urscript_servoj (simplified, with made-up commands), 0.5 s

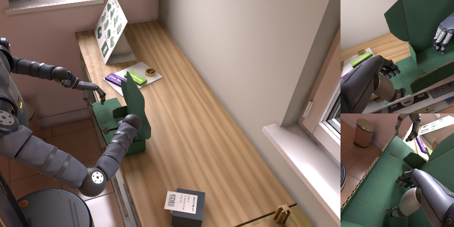R joints 49 28 -67 87 79 -60 -44, 493 -27 837, 1 0 -100, 2 100 0, 69, tips 15 4 124, 22 89 125, 4 87 125, -12 90 122, -27 92 108. L joints -15 52 -16 129 20 -43 55, 419 213 870, 18 -36 -91, -98 -2 -18, 40, tips 15 -19 124, 21 -74 125, 4 -74 125, -12 -75 122, -27 -77 109. Torso joints 737. Base. Camera 282 -1020 1945, 29 67 -69, 93 -37 4
right: servoj([0.8559, 0.4942, -1.1643, 1.5221, 1.3845, -1.0506, -0.7650])
right: rq_move(72)
right: set_thumb([0.015, 0.004, 0.124])
right: set_index([0.022, 0.089, 0.125])
right: set_middle([0.004, 0.087, 0.125])
right: set_ring([-0.012, 0.090, 0.122])
right: set_little([-0.027, 0.092, 0.108])
left: servoj([-0.2597, 0.9015, -0.2807, 2.2557, 0.3519, -0.7529, 0.9513])
left: rq_move(149)
left: set_thumb([0.015, -0.019, 0.124])
left: set_index([0.021, -0.074, 0.125])
left: set_middle([0.004, -0.074, 0.125])
left: set_ring([-0.012, -0.075, 0.122])
left: set_little([-0.027, -0.077, 0.109])
set_torso([0.737])
set_base([0.000, 0.000, 0.0000])

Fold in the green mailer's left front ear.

right: servoj([0.8442, 0.4851, -1.1732, 1.4936, 1.3782, -1.0430, -0.7815])
right: rq_move(67)
right: set_thumb([0.015, 0.005, 0.125])
right: set_index([0.021, 0.089, 0.125])
right: set_middle([0.004, 0.092, 0.126])
left: servoj([-0.2991, 0.6806, -0.3352, 2.3355, 0.1097, -0.9306, 1.0112])
left: set_thumb([0.014, -0.020, 0.124])
left: set_index([0.020, -0.074, 0.126])
left: set_middle([0.004, -0.075, 0.125])
set_torso([0.736])
set_base([0.000, 0.000, 0.0005])
